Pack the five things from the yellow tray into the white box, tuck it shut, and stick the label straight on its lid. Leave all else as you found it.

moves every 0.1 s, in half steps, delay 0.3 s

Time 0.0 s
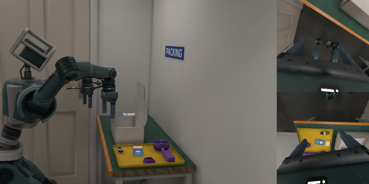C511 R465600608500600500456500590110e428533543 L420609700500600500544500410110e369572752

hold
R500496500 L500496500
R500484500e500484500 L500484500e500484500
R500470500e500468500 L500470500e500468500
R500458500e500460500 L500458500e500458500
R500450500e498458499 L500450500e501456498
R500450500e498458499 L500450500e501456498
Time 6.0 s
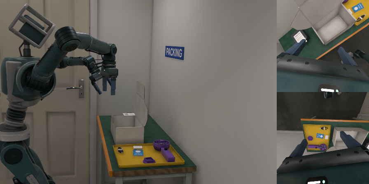C511 R465570608500600500456500590110e428503543 L449582702551586492446525419110e364543755

L437494499502488535500
L443490499502490530500
L449488499503492527500
L458490500503492522500
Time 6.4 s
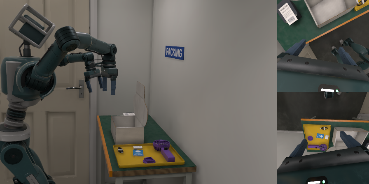C511 R465570608500600500456500590110e428503543 L433582701523597497454508412110e366539753

L468492499502494518500
L477492500502498511500e505502498
L487496500502498507500
L494500500
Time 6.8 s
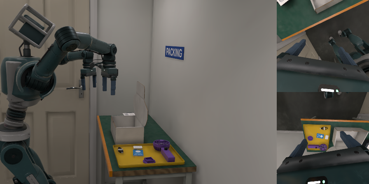C511 R465570608500600500456500590110e428503543 L423580700505600499459501409110e366536752

hold
hold
hold
B506498496
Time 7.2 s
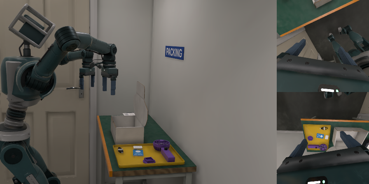C511 R465570608500600500456500590110e428503543 L420579700500600500460500408110e367536752

B519495488
B534490479
B544486472
B548485470
B545487472
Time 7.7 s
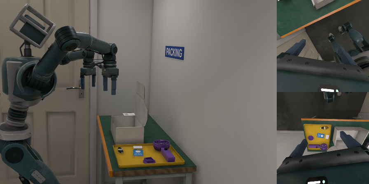C511 R466569607500600500457500590110e430503543 L422579700500600500459500409110e372536752

B534490478
B519494487
hold
hold
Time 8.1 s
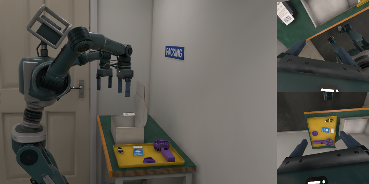C511 R486570599500600500466500594110e443503539 L451579696500600500451500413110e403536753

hold
hold
hold
hold
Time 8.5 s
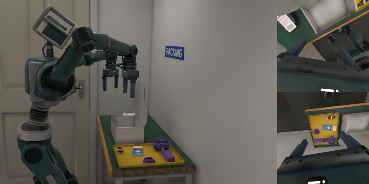C511 R490570597500600500468500595110e446503537 L458579694500600500449500414110e411536752

hold
hold
hold
R500500500500500500478 L515504518495508496460
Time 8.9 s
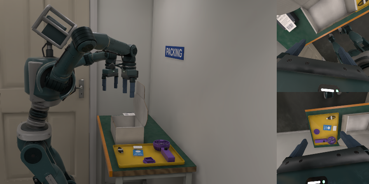C511 R490570597500600500468500595110e446503537 L457579694500600500449500414110e411536752

L530508536490518492460
L540512548484524490460
L546512555483528488460
L550512556481528487460
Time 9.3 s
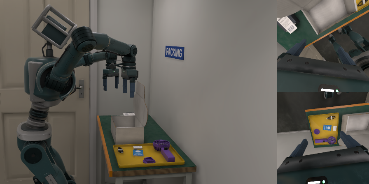C511 R490570597500600500468500595104e446503537 L460579697502600498445499416102e410537753

L550512556481528487460
L547514557481530487460
L548514555481530487500
L548514555483528488500
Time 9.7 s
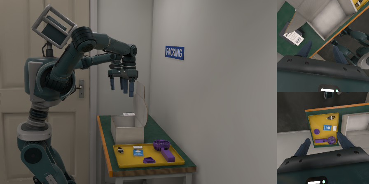C511 R490570597500600500468500595088e446503537 L470582709509598483429494430066e404543758

L548512555484528486500e508514496
L546514555481530487500e518516492
L547516553481530487500e529518485
L548522549483530488500e539516476
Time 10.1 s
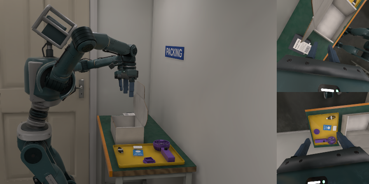C511 R490570597500600500468500595088e446503537 L481585721513593467415493448031e403549759

L547526547483528488500
L538532535485524488500
L527532520489518490500
L514520509496510494500
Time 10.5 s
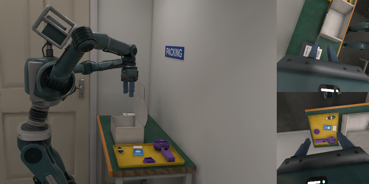C511 R490570597500600500468500595088e446503537 L491588733512586451405496469031e409553756

hold
L500500500500500500500
L500500500
hold
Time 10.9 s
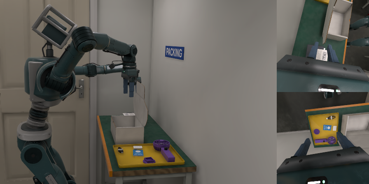C511 R490570597500600500468500595088e446503537 L496594737511582444402500481031e417556749

hold
R501500498
R502498494503502499500
R505496491505504498500
R509494486506506496500
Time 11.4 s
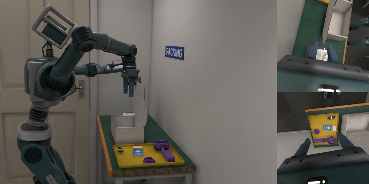C511 R490570597500600500468500595088e446503537 L496594737511582444402500480031e418556749

R511490481508508496500e481506481
R513490477510510495500e476508477
R516490474513512494500e475514468
R517490470515514493500e475520463
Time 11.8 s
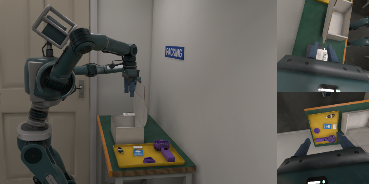C511 R492569595502600504471497596088e445504535 L496594737511582444402500480031e418556749

R518490468517514493500e472526460
R518492466520514492500e470534459
R518492468522514493500e471540458
R517496470525514494500e472546458
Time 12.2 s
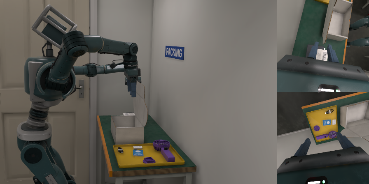C511 R495567589507599514480487597088e440507528 L496593737511582444402500480031e417556749

R518500473528514493500e474554459
R520502480528512493500e480562461
R519506490530510494500e487568466
R520510499532508494500e491572471
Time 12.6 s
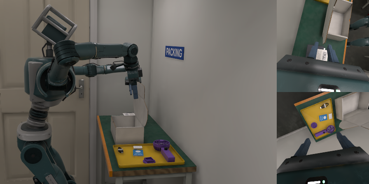C511 R499566582514594531490470595088e433516519 L496594737511582444402500480031e418556749

R522510510532504493500e499576478
R522510523532500493500e511580487
R523508538532498494500e523580495
R522508552531496496500e530578504
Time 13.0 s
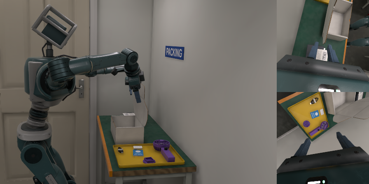C511 R504567580521583551494449586088e430531511 L496594737511582444402500480031e418556749

R513526564528492504500e540576512 Le499500502
R493570566516492521500e544568520
R471612562501492539500e542554524
R451634555491490548500e541550527
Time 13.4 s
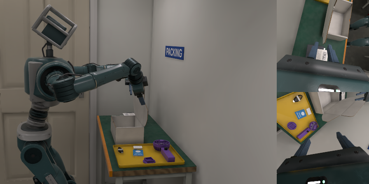C511 R508570590522568570490430571088e435549510 L496594737511582444402500480031e417556749

R437632552487488548500e539544529
R427624550483486547500e541540534
R421614548478486543500e542534536
R434600542477488534500e542530538
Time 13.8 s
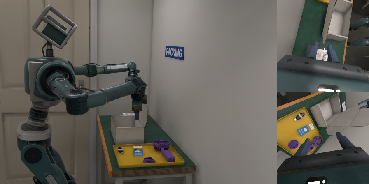C511 R502590602501570572504428570088e444562515 L496594737511582444402500480031e417556749

R466580537479492518500e542518538
R495566532480494503500e542506538
R509556529478496496500e545496541
R513552522477496492500e541492540
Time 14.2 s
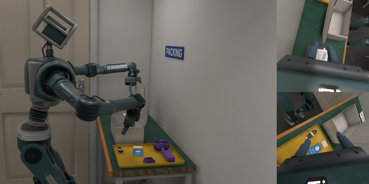C511 R485618613469576557517445582088e453570523 L496594737511582444402500480031e418556749

R515550516478496490500e538484537
R516546510478496490500e536480536
R520540503477496487500e532478535
R524536498478496486500e528478534
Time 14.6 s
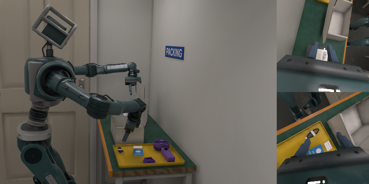C511 R487630619470585543512459590088e462570532 L496594737511582444402500480031e418556749

R526532492478496484500e525476530
R528526487478496484500e523474530
R531520486480498484500e521470529
R531516484482498485500e518470526
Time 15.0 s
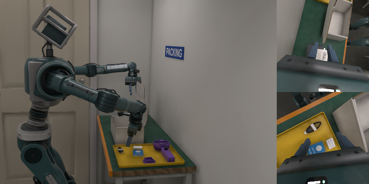C511 R491639620478594527506474596088e469566540 L496593737511582444402500480031e418556749

R529512483484496486500e515474522
R529508483486498486500e512476519
R528506482487498489500e509478516
R522504485489498490500e507484515
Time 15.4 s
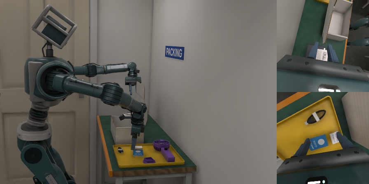C511 R498643616489599512501488599088e474560546 L496594737511582444402500480031e418556749

R519502488490498492500e505488510
R514502490494500494500e506486508
R509500493495500496500 Le502502501
R505496498
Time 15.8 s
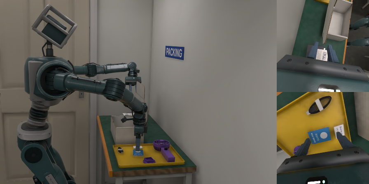C511 R504644613497600503499497600088e476555550 L496593737511582444402500480031e417556749

hold
hold
hold
R500500500
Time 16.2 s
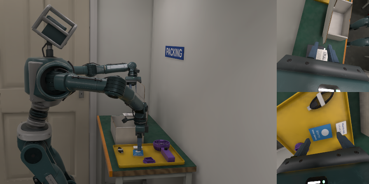C511 R506644611500600500498500600088e477552552 L496593737511582444402500480031e418556749

R500502500
R500506500
R498510499501498498500
R498510499
R498510499500498500500
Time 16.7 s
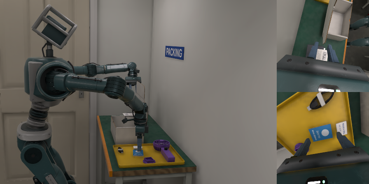C511 R506645611500600500498500600088e477553552 L496594737511582444402500480031e417556749

R497512501
R497512501500498500500
R498510499
R500510500
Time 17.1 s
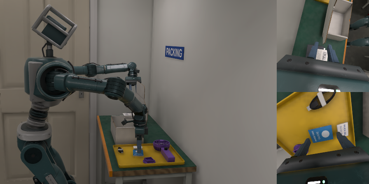C511 R505647611500600500497500600088e477554552 L496594737511582444402500480031e417556749

R500510500
R500508500
R501508498
R500500500
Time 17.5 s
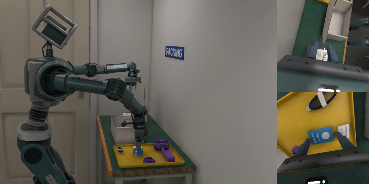C511 R505649611500600500496500600088e477555553 L496594737511582444402500480031e417556749

hold
hold
hold
hold
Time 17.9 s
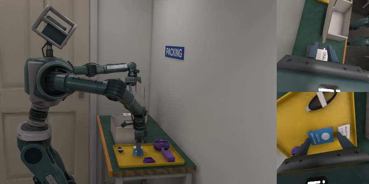C511 R505650611500600500496500600088e477556553 L496594737511582444402500480031e417556749

hold
R501498498
R501498498500500500488
hold
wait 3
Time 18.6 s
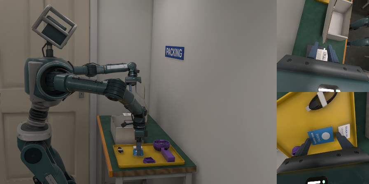C511 R505650611500600500496500600081e477555553 L496594737511582444402500480031e417556749

hold
R501500498500500500510
R500500494
R501500492
R499502496
R500504500
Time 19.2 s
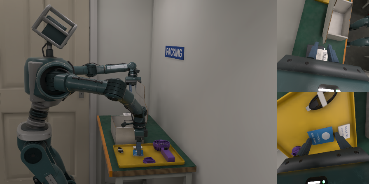C511 R505650611500600500496500600082e477555553 L496594737511582444402500480031e417556749

R500508500
R500510500
R500510500
R500508500
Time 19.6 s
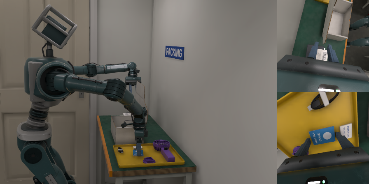C511 R505650610500600500496500600086e477555552 L496594737511582444402500480031e417556749

R500508500
R500500500
hold
hold
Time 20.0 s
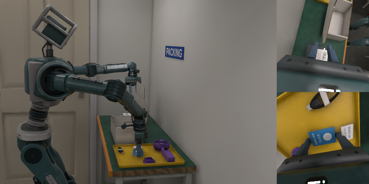C511 R505652610500600500496500600086e477556552 L496594737511582444402500480031e417556749

hold
hold
hold
hold
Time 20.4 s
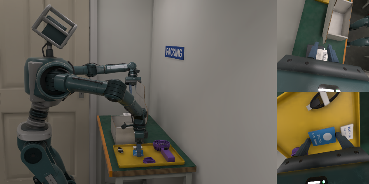C511 R505652610500600500496500600086e477556552 L496594737511582444402500480031e417556749

hold
R500498500500500500490
hold
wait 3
R500500500500500500495
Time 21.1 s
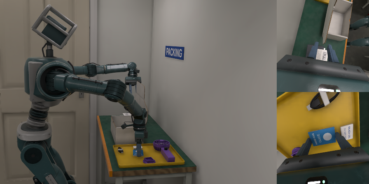C511 R505652610500600500496500600079e477556552 L496594737511582444402500480031e417556749

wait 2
R498478499
R497454501500502500500
R489436507500514500500
R479428516500528500500
R469430527500534500500
R464436536500536500500
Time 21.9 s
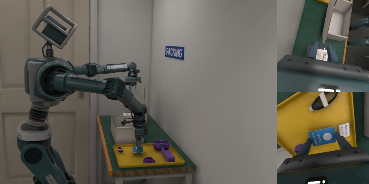C511 R505647610500600500497500600079e477554551 L496594737511582444402500480031e417556749

R462444546499536502500
R465452556499534502500e512472532
R466460564500534500500e515472546
R471464568500534500500
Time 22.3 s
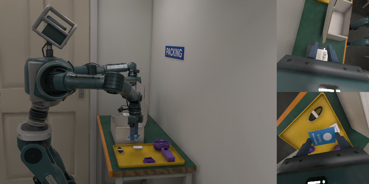C511 R498630617501600500524500597079e476547549 L496594737511582444402500480031e417556749

R476470572500536500500
R479478577502536501500
R482484581502534501500
R486488580500534500500
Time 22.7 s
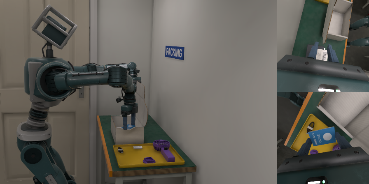C511 R491621631501600500548500587079e479542559 L496594737511582444402500480031e417556749

R488494581500536500500
R489498583500536500500
R492502582500534500500e499502580
R496504582502534501500e494502581
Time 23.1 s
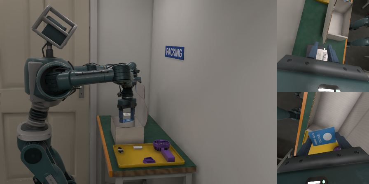C511 R487618649500600500570500571079e482541574 L496594737511582444402500480031e417556749

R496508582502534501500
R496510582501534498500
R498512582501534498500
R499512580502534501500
